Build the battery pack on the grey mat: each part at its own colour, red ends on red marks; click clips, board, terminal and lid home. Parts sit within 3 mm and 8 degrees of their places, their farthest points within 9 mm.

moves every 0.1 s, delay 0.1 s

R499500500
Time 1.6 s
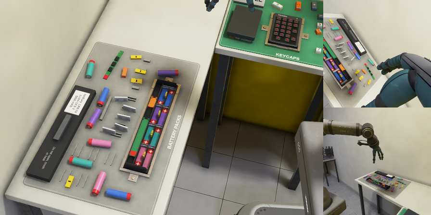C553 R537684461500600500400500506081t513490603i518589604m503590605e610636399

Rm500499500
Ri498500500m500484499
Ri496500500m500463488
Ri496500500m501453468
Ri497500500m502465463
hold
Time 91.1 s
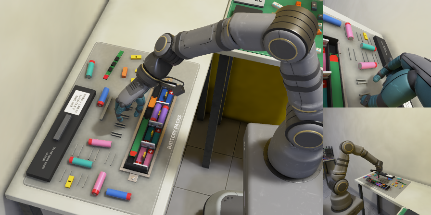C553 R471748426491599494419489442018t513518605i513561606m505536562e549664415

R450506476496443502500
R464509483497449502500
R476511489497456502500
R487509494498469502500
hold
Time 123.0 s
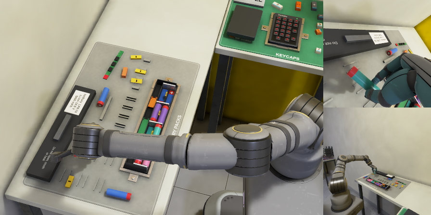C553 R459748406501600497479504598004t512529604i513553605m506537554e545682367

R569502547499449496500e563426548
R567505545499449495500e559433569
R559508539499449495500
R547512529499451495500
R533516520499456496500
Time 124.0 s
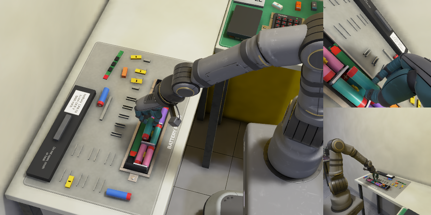C553 R491752427511599502405510530003t512529604i513553605m506537554e572655405

hold
Rt502513496m500501499
R499501501500501498500
R498506501499503493500
R497511500499503490500
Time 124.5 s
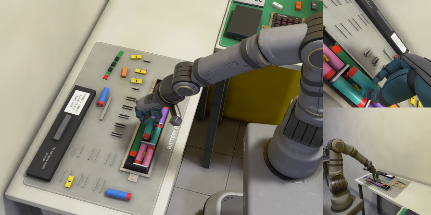C553 R491752427512599502405511530004t513529604i513553605m506538553e570655403

R497513499500503491500
R498512498500501494500
R499508498501500497500
R500505498
hold
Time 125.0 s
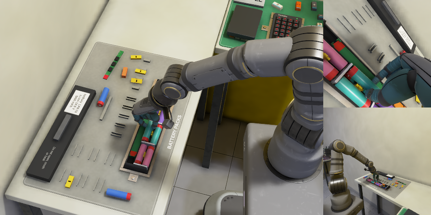C553 R490755427521598502408520533003t513530604i513553605m506538553e564657397

hold
hold
Rt503511496
Re499501494
Re497503487
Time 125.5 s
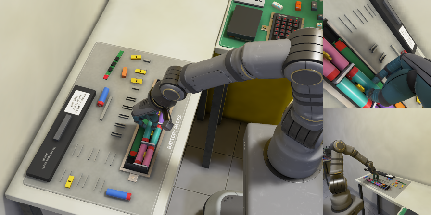C553 R490756427522598502408520533003t512530604i513554605m506538553e563658396

Re495506480
Re494508475
Re493510471
Re492512468
Re491515466
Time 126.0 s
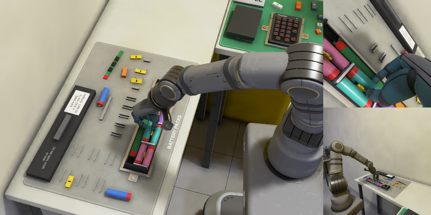C553 R490756426522598502408520533003t512531604i513554605m506538553e561660387

Re490519463
Re489523461
Re488529458
Rt502506498i501493498e489528463
R500500499t500501500i500499500
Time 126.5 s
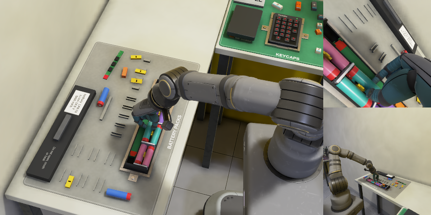C553 R490756426522598502408520533003t512531604i513554605m506538553e557669373

R500499500t500499500i500501500
Rt500498500i500501500
R501498500500500504500t500497500i500502500
R501493500500498511500
R504489500499497519500t500497501e533470527
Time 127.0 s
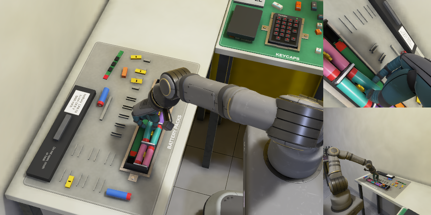C553 R490755426518598502407517532006t512529604i513557605m506538553e557670371

R510489502499495524500t501497501e545460546
R515494503499496522500t501495500i500499500m500499504
R514499504t501496500m500500505
R510503503500500506500m500500505
Rt500498500m499500505
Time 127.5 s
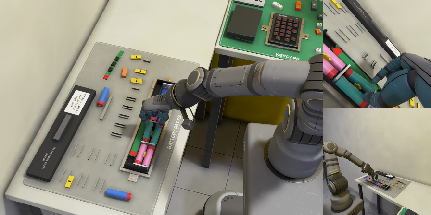C553 R493752427493600502404493528011t513524604i513557605m506538557e571659384

hold
Rm500499503
Rm500499502
hold
Rt500504500i499496500m500500501
R499503500t500503499i500496499
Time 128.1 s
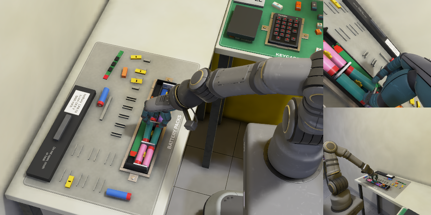C553 R493753427493600502404493528011t512523604i513556605m505536562e571659385

R500506500t500500501i500499500
R500508501t501500500i500498500
R500509500t501505499i501494499m500500499
R500508501m500500498
R501508500m500500497
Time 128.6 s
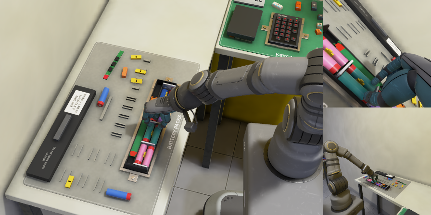C553 R493755427493600502404492528007t513525604i513553605m505536561e570659386

hold
Rm500500498
Rm500500498
hold
hold
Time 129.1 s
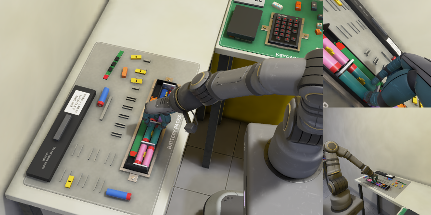C553 R494755427492600502404492528008t513525604i513553605m505537558e569659386

hold
hold
hold
hold
hold
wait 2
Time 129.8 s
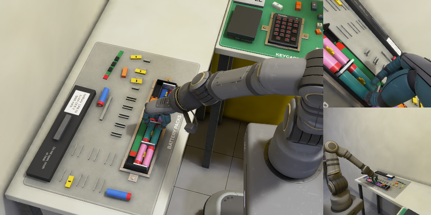C553 R494755427492600502404492528008t513525604i513554605m505536558e569659386

hold
hold
hold
hold
hold
hold
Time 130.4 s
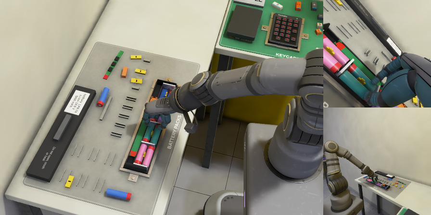C553 R494755427492600502404492528008t513525604i513554605m505536558e569659386

hold
hold
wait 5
R500493499
R499483497500502499500t500503500i500496499m500500501
R496477490500511499500t500497500i500502499m500500502e516511466
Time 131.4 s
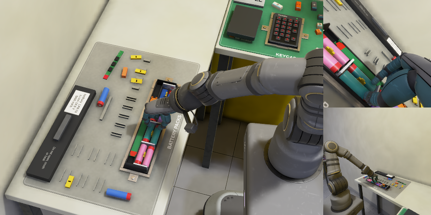C553 R494755427493600502404493528005t513527604i513552605m505536558e571658386

R493477483500522499500t500491501i500509501m500501503e509536425
R489483473499531499500t500491501i500509501m500501503e502566397
R486491461499537498500m500500502
R483497452498541498500
R481501443498545497500m500500501e499593438
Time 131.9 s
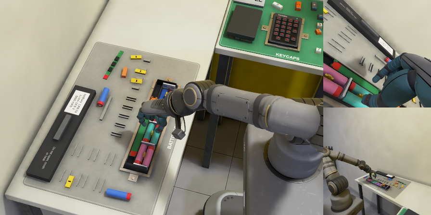C553 R490747417495600502417494555017t513519605i513560605m506537561e573681354

R479503437498549498500e494573463
R477502433499551498500e483548483
R476502431499553499500e471527496
R478503438500553500500e460511506
R481504447499553500500e452500514
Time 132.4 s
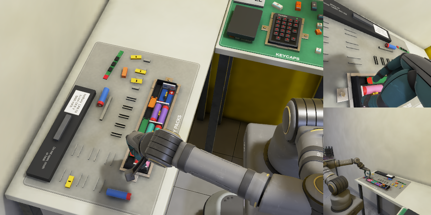C553 R481748392500600501466499594018t513518605i513560605m506537562e566701345

R486506461499548501500e453493519
R490508473498541501500e458493520
R494507484499528501500e470494516
R497505493499516501500
R499502497
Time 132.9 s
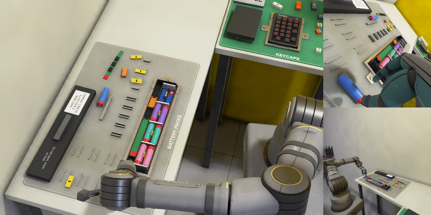C553 R476751379500600501520499598018t513518605i513560605m506537562e551699351

hold
hold
hold
R500511501t500503500i499498500
R500521501499501500500t500506500i499495500e497504500
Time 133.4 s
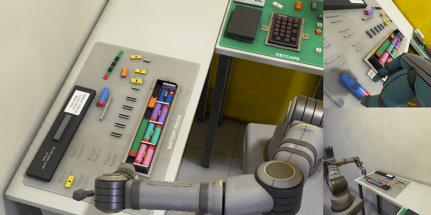C553 R476752378500600500524500597017t513519605i513560605m506537562e551699352

R500524501t500506500i500495500e496503501
R499519501t500506500i500494500e496500502
R500511501t500505500i501494500e497498502
R500506501500500500500t500505500i501494500
hold
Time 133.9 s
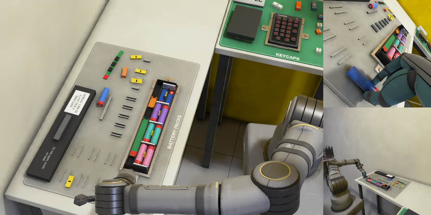C553 R476758378500600500525500597006t513526605i513552606m506537562e550700352

Rt500505498i500495498
Rt501511496i501490496m500500498
Rt501515495i502486495m500500497
Rt501514495
Rm500500497
hold
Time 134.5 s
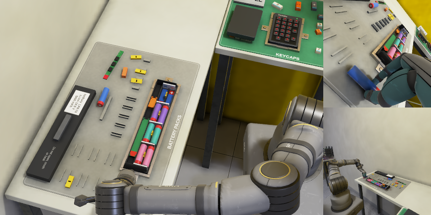C553 R476759378500600500525500597004t513527604i513551605m506537559e550700352

Rm500500497
R499499501
R499493501
R500486502500498500500m500500498
R502477505500490499500
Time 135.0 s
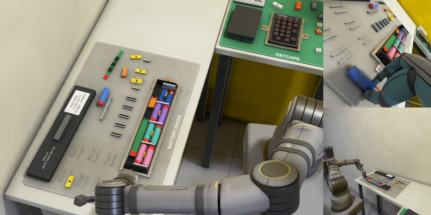C553 R476757378500600500525500597004t513527604i513551605m506537556e550699352

R504473512500480499500
R509474528500473499500m500500498
R515479545500469499500
R521487561500467499500
R525494570500467499500
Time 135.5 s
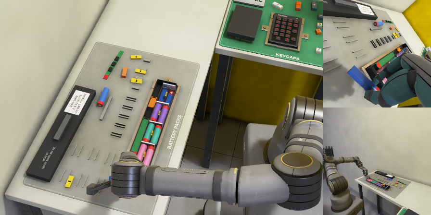C553 R480748389501600499492501600004t513528604i513551605m506537553e561688352

R527498575501466498500
R527500578501466498500
R528501578502466499500
R528501579502467499500
R528502578502467499500
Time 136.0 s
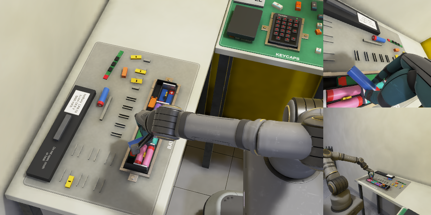C553 R490747418502600501450501587004t513528604i513551605m506537553e570670365

R528502577502467499500
R526502571501469499500
R524502565501471499500
R521504557501473499500
R518507549502475499500
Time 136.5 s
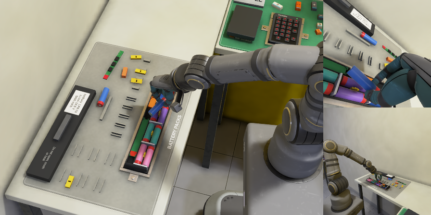C553 R500747445502600503419500559004t513528604i513551605m506537553e576655396

R517509542502476498500
R514511535502477498500
R511512527502478499500
R506511519502482500500
R503507511
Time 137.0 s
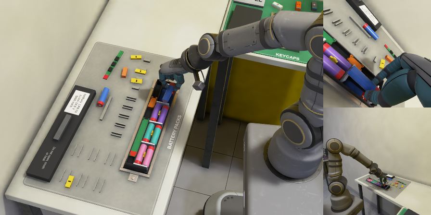C553 R505751457503600504406501533004t513528604i513551605m506537553e576655410

hold
hold
hold
hold
hold
R499505500501500500500
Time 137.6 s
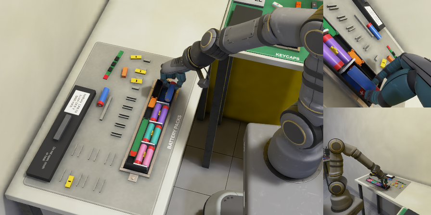C553 R505752458502600506404500528004t513528604i513551605m506537553e575655411

R499509500502500500500
R499512500503500500500
R499511499503500499500
R499508499
R499505498
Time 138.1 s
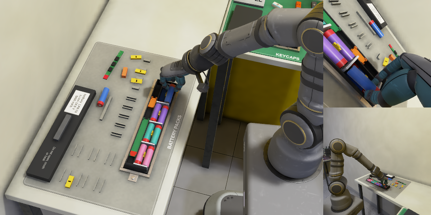C553 R505755458503600509404500528004t513528604i513551605m506537553e574655413

R500504499498500501500
R500504500494500502500
Rt502512497i502486495
hold
hold
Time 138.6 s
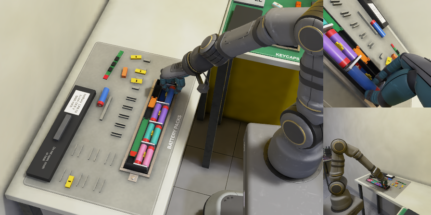C553 R505757458501600504404500528005t513527604i513551605m506537553e573656414

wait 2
Rt501507498i501493498
Rt500500499i500499500
R499500500t500499500i500501500
Rt500499500i500502500
Rt500498500i500502500
Rt500497500i500503500
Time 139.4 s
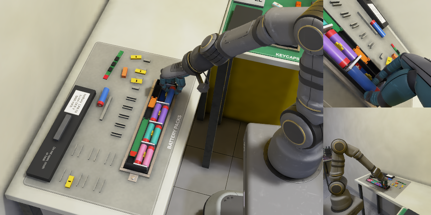C553 R505757458501600504404500528008t513525605i513553606m506537553e573656415

Rt500492500i500507500m500500503
Rt500494500
Rm500500505
Rm499500505
Rm499500505
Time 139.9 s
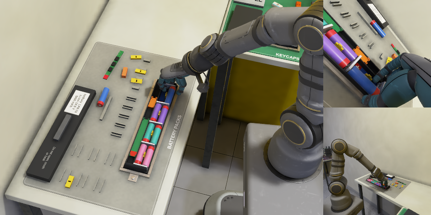C553 R505757458501600504404500528018t512518604i513560606m506537557e573656415

Rm500499504
Rm500500502
Rm500500501
R500495500m500500501
R500486500
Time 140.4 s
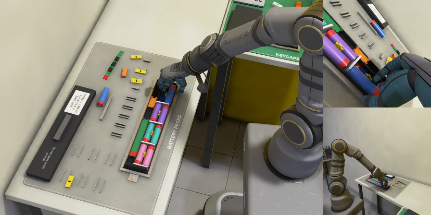C553 R505756458501600504404500528018t512518604i513561606m505537562e573656414

R493479501
R483475501499499500500
R468478502
R453485502
R442491502499499500500
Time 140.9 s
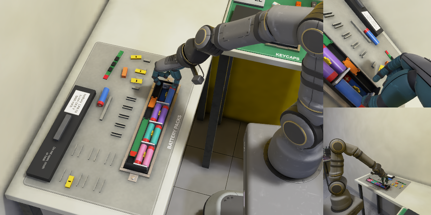C553 R498749458501600503404500527018t512518604i513561606m505536562e573656414

R435496502
R433498502499499501500
R432500502499499501500
R436501501
R442504501499499501500
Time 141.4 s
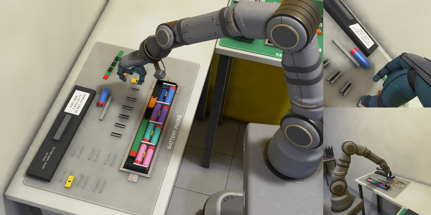C553 R473748459501600501403501526018t512518604i513561606m505536562e557661422

R453507501499499501500
R466510501
R478510501499500501500
hold
R495504501
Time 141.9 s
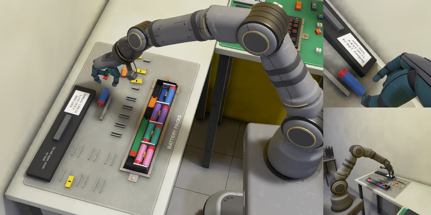C553 R459751460500600500403500525018t512518604i513561606m505536562e547667425

hold
hold
hold
R500511500t500503500i500496500
R500521499500499500500t500505500i500494500
R500525499i500494500
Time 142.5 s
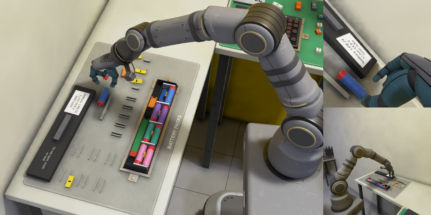C553 R459752460500600500403500525016t512519604i513559606m505536562e546669426

R500520500t500504500i500494500
R500512500t500504500i500494500
Rt500504500i500493500
Rt500504500i501493500
Ri501495498
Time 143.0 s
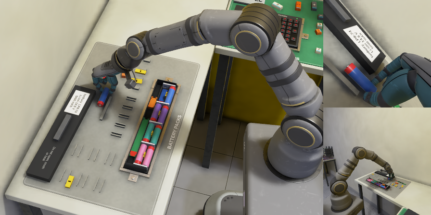C553 R459758460500600500403500524007t513525605i513551606m505536562e545670428

Rt501508497i502491496m500500498
Rt501513495i502487494m500500497
Rt501514495i502487495
Ri502487495m500500497
hold
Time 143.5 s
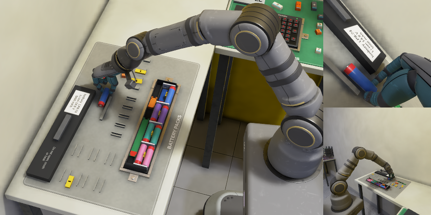C553 R459759460500600500403500524005t512525604i513549605m505537559e545670428

Rt502514496m500500497
R500499500
R500493500
R501486500m500500497
R504478501500501499500
R511473501501501498500
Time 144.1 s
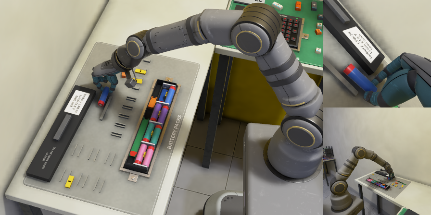C553 R459756460500600500403500525005t513525604i513549605m505537555e546669427

R526475502501501497500
R542479503501501496500m500501498
R555486504501502496500
R561493504501502496500
R564497503501502496500
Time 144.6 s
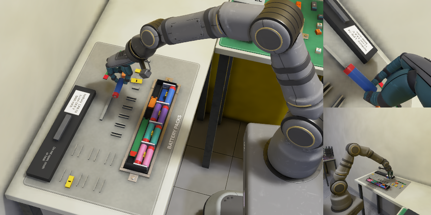C553 R474748461504600502404504526006t513525604i513549605m505538552e557661422

R564500503501502495500
R560502503
R552505503500501495500
R539509503500501496500
R526512502500501496500
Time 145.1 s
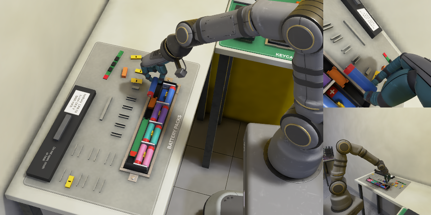C553 R496749461509600502404508528006t513525604i513549605m505538552e569656416

R515510502
R507507501
hold
hold
hold
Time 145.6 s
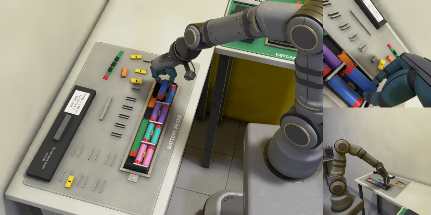C553 R500752462511599502405510529006t513525604i513549605m505538552e570656416

hold
R499505500499501494500
R498510500499502489500
R498512500501502489500
R498511500504502492500
R498507499505501496500
